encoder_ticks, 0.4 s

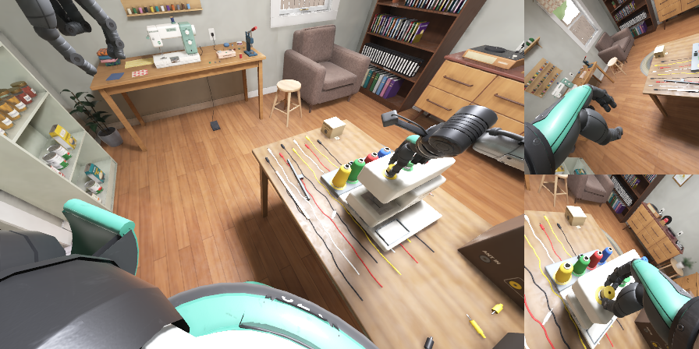R joints 81 55 -85 108 47 -75 76, 537 -210 266, 0 2 -100, 96 -29 0, 21, tips 15 26 124, 25 61 126, 7 63 125, -10 41 57, -22 41 52. L joints 113 107 -63 127 98 -89 22, 318 398 548, 13 0 -99, -99 0 -13, 40, tips 15 -19 125, 24 -74 126, 6 -74 125, -10 -40 66, -21 -40 59. Torso joints 332. Base. Head 20 48. Camera 93 27 644, 59 23 -77, 34 -94 -2
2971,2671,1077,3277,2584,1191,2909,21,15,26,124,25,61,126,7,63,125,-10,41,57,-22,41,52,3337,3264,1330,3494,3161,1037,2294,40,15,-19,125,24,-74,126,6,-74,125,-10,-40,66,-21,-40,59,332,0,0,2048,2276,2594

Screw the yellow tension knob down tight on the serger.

2964,2530,1093,3176,2570,906,3261,5,18,39,121,23,51,123,6,56,123,-10,43,56,-21,41,51,3337,3266,1329,3496,3161,1039,2294,40,16,-19,125,24,-75,126,6,-74,125,-10,-40,66,-21,-40,59,333,0,0,2048,2276,2594
